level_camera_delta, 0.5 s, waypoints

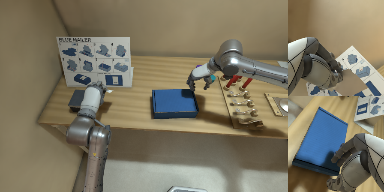R 276 592 479, 26 97 -1, -94 26 23, 38, tips 14 23 134, 25 78 136, 6 78 135, -12 79 132. L -192 531 422, 2 62 79, -13 78 -61, 0, tips 18 -44 133, 25 -55 135, 6 -56 134, -11 -52 130. Base. Camera 743, -1 81 59, 100 1 0

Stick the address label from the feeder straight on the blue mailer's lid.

R500500500500500500501t500500500i500500500m500500500r500500500 L621502512499501503500t499484494i497512495m500506498r500500500 B500500500
